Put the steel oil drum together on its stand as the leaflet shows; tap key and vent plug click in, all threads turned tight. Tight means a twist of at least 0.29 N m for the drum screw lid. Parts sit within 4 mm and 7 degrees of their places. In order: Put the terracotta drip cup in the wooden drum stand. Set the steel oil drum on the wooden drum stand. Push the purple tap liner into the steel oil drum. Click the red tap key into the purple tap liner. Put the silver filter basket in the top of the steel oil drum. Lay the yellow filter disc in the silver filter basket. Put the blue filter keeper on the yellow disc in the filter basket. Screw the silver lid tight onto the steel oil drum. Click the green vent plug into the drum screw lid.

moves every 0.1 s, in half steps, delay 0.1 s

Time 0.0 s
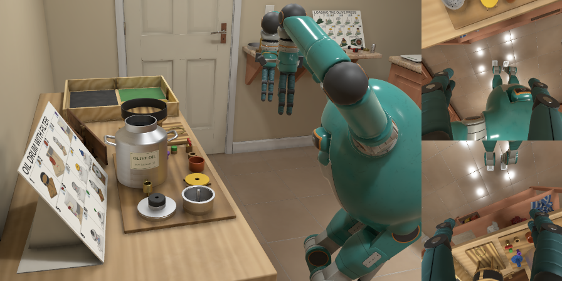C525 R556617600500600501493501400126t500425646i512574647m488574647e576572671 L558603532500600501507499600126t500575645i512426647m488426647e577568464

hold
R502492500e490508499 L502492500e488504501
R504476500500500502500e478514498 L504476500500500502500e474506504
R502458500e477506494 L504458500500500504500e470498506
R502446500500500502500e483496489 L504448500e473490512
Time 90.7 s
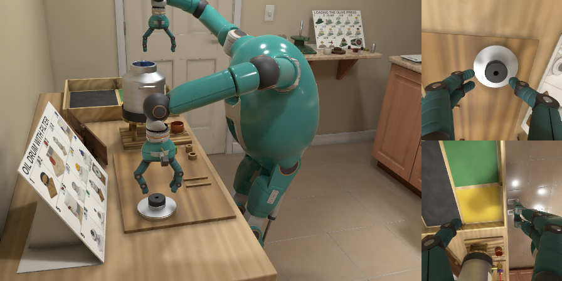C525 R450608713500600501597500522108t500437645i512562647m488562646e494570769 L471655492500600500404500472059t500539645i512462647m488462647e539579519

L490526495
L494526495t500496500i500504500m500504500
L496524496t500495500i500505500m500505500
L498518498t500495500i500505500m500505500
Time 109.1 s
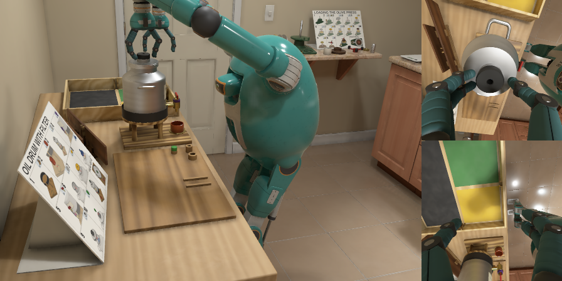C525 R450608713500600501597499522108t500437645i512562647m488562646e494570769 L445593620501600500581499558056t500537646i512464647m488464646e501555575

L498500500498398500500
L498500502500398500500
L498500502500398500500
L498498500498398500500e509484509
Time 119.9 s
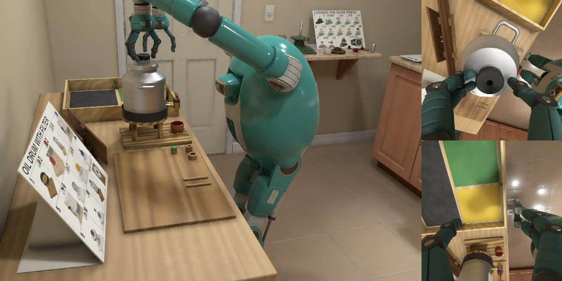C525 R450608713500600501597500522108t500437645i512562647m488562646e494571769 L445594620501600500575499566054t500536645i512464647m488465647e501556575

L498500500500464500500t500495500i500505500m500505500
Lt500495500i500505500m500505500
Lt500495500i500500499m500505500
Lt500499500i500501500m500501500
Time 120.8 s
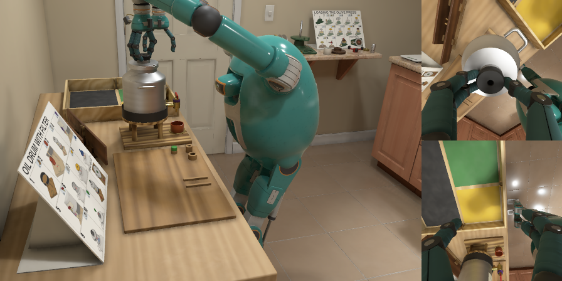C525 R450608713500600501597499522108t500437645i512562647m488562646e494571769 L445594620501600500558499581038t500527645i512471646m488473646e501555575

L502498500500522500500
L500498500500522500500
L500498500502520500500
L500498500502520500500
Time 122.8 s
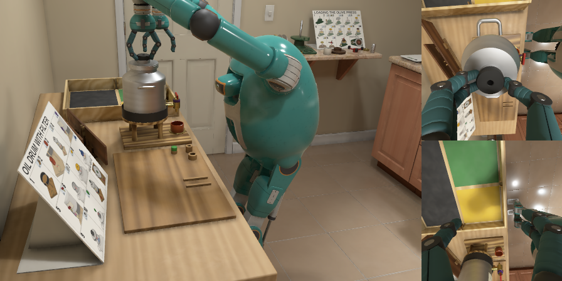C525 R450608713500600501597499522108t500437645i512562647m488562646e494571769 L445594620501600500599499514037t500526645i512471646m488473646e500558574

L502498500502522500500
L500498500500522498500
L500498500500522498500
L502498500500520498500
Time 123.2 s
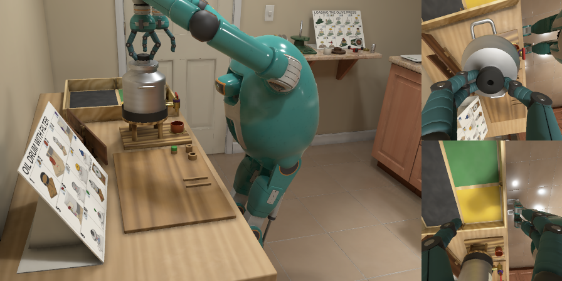C525 R450608713500600501597499522108t500437645i512562647m488562646e494571769 L445594619501600500600499495037t500526645i512471646m488473646e499559574

L502498500500520500500
L502498500500522500500
L502498500500522498500
L500498500500520498500
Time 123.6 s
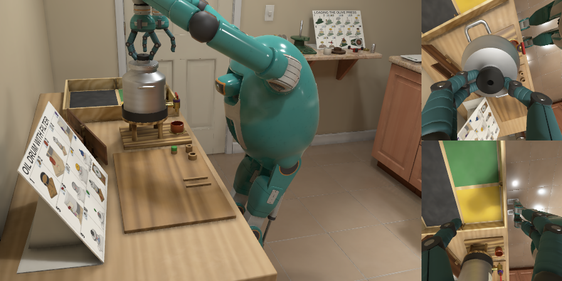C525 R450608713500600501597499522108t500437645i512562647m488562646e494571769 L445594619500600500598500481037t500526644i512471646m488473646e499559573

L500498500500512498500
hold
hold
L502498500
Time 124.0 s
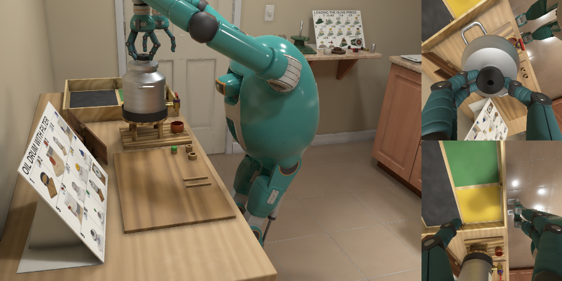C525 R450608713500600501597499522108t500437645i512562647m488562646e494571769 L445594619501600500596499472037t500526644i512471646m488473646e499560574

hold
L502498500500506500500
L502498500500514500500
L500498500500518498500
L500498500500520498500
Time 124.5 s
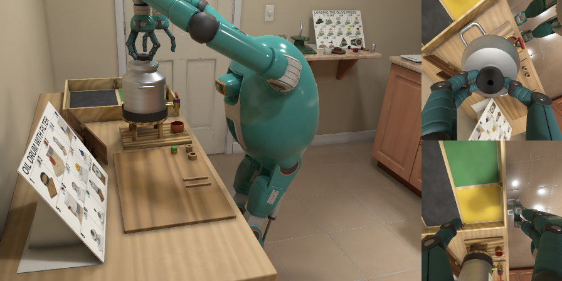C525 R450608713500600501597499522108t500437645i512562647m488562646e494571769 L445594619500600500594500466037t500526644i512471646m488473646e499560573

L502498500500520498500
L502498500500520498500
L502498500500520498500
L502498500500520500500
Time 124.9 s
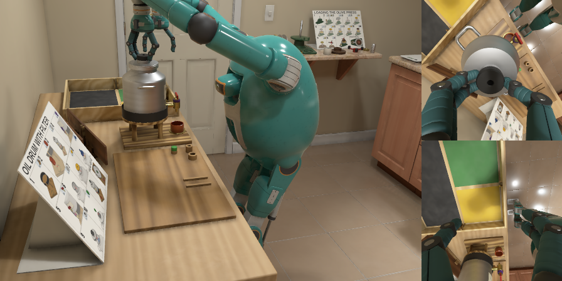C525 R450608713500600501597499522108t500437645i512562647m488562646e494571769 L445594619501600500588499453037t500526644i512471646m488473646e499560574

L502498500500520500500
L500498500500522498500
L500498500500516498500
hold
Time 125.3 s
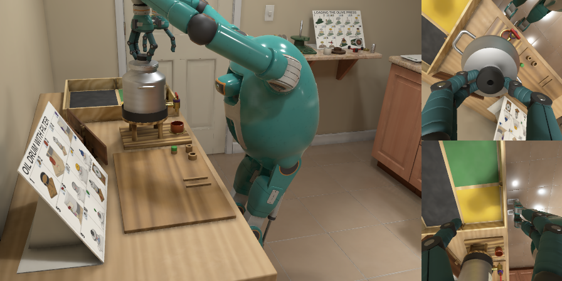C525 R450608713500600501597499522108t500437645i512562647m488562646e494571769 L445594619501600501580500440037t500526645i512471646m488473646e498561574

L502498500
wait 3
Lt500468486i500528490m500528490
L502498500500498500500t500488497i500510498m500510498
Lt500501500i500499500m500499500
L502498500498498498500t500502500i500498500m500498500
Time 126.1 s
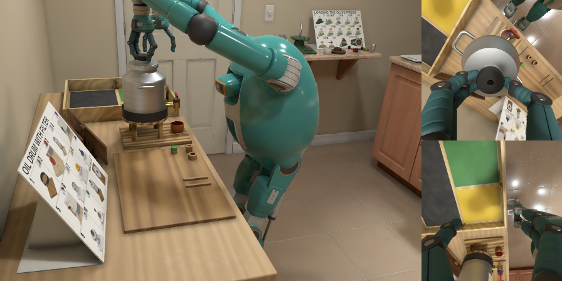C525 R450608713500600501597499522108t500437645i512562647m488562646e494571769 L445594619500600501580500440039t500527645i512470647m488472647e498561573

Lt500503500i500498500m500498500
L500500500500500500500t500504500i500497500m500497500
Lt500507500i500494500m500494500
Li500496500
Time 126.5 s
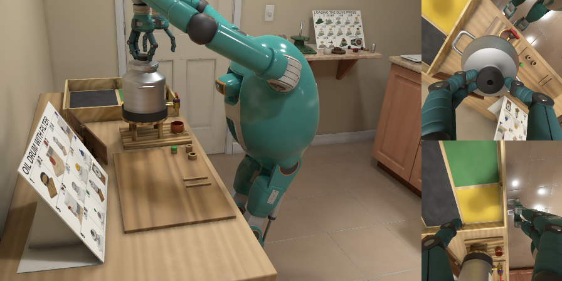C525 R450608713500600501597499522108t500437645i512562647m488562646e494571769 L445594619501600500580499440045t500530645i512467647m488469647e498561574

Lt500505501i500499500
Lm500499500
hold
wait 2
L500500500500498500500
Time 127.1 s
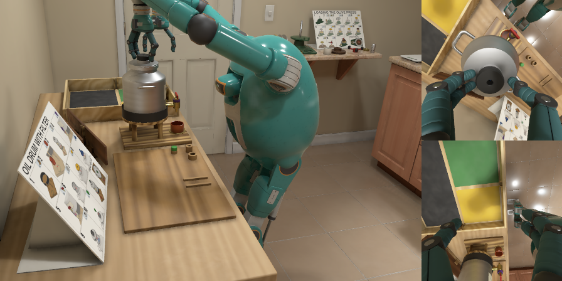C525 R450608713500600501597499522108t500437645i512562647m488562646e494571769 L445594619501600500580499440056t500537646i512464647m488464647e498561574

L500500500500492500500
L500500500500476500500e506490502
L502498502500454500500
L502498502498432500500
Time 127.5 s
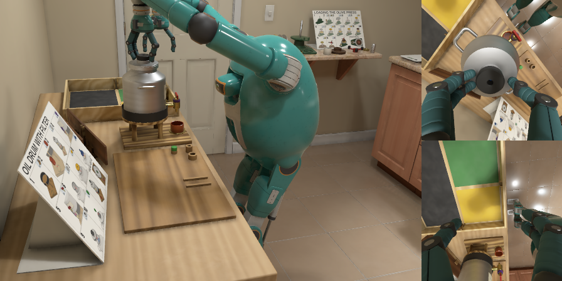C525 R450608713500600501597500522108t500437645i512562647m488562646e494570769 L445594619501600500587499451056t500537646i512464647m488464647e499560574

L500504502498416500500
L500500504498408500500
L502498502500404500500
L502498502500404502500
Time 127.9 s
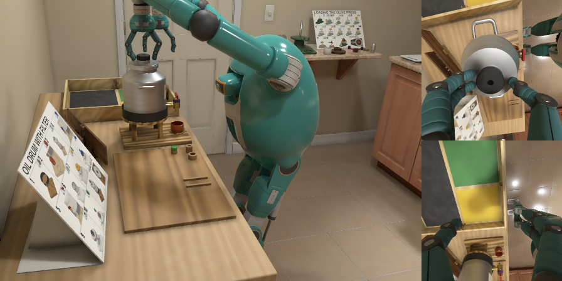C525 R450608713500600501597499522108t500437645i512562647m488562646e494570769 L445594620501600500598499522056t500537646i512464647m488464647e500558574

L500500502498408500500t500495500i500504500m500504500
L498500502498422500500i500505500m500505500
L498500502498440500500t500494500i500505500m500505500e508488503
L500500500500466500500t500494500i500505500m500505500
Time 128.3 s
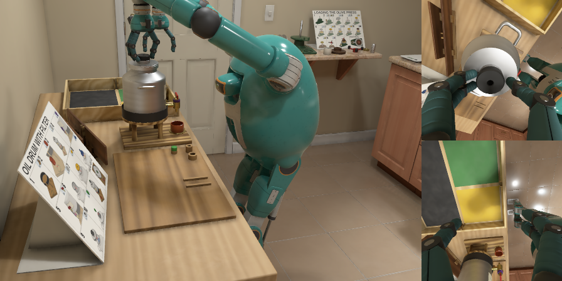C525 R450608713500600501597499522108t500437645i512562647m488562646e494570769 L445594620501600500573499569049t500533646i512467647m488467647e501556575

Lt500494500i500505500m500505500
Lt500494500i500500499m500505500
Lt500498499i500502499m500501499
Lt500487496i500511498m500509498
L502500500500508500500t500475490i500521494m500519494
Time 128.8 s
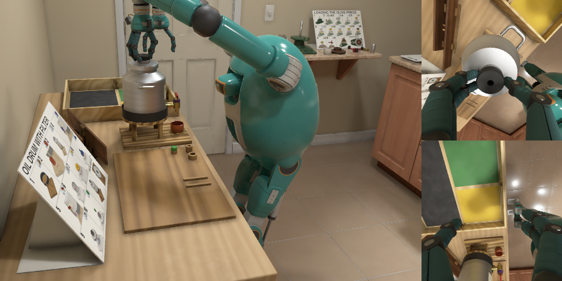C525 R450608713500600501597499522108t500437645i512562647m488562646e494570769 L445594620501600500566499575040t500528646i512470646m488471647e501555575

L502498500500518500500t500466484i500528491m500527491
L500498500500522500500t500465483i500529490m500528490
L500498500500522500500t500470486i500526492m500524492
L500498500500522500500
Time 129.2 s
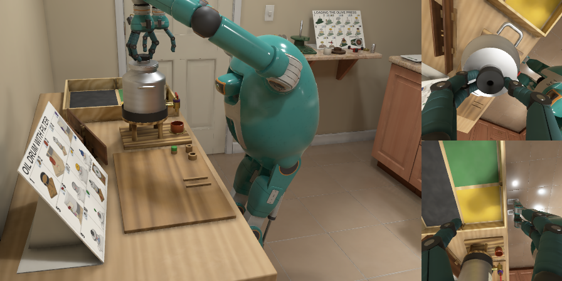C525 R450608713500600501597499522108t500437645i512562647m488562646e494570769 L445595620501600500576499565037t500526645i512471646m488472646e501556575

L500498500502522500500
L500498500502522500500
L500498500500522500500t500468485i500527491m500526491
L500498500500520500500t500470487i500526492m500524492
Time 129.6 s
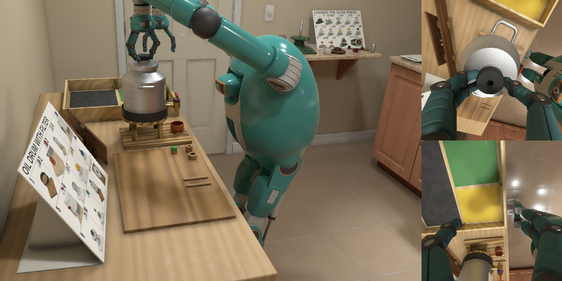C525 R450608713500600501597499522108t500437645i512562647m488562646e494570769 L445595620501600500585499553038t500526645i512471646m488472646e501556575

L500498500500520500500
L500498500502522498500t500466484i500529490m500528490
L500498500502522498500t500462480i500532488m500531488
L500500500500500500500t500459477i500535486m500534486
